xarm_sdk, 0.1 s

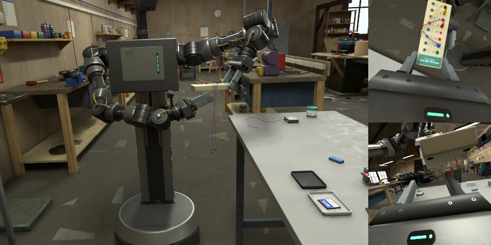R 484 304 193, -17 92 37, 98 18 1, 70. L 494 383 246, 17 -57 -81, -97 -26 -2, 60. Camera 1648 224 420, -96 -2 -27, 0 100 -4
right.set_servo_cartesian([484.5, 303.8, 192.9, 1.5, -68.5, -81.3])
right.set_gripper_position(539)
left.set_servo_cartesian([493.8, 383.4, 246.0, -178.8, -36.3, -75.7])
left.set_gripper_position(461)

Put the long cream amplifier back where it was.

right.set_servo_cartesian([473.8, 253.7, 192.2, 1.8, -68.4, -81.4])
left.set_servo_cartesian([498.8, 385.9, 247.9, -177.4, -40.5, -68.4])
left.set_gripper_position(348)
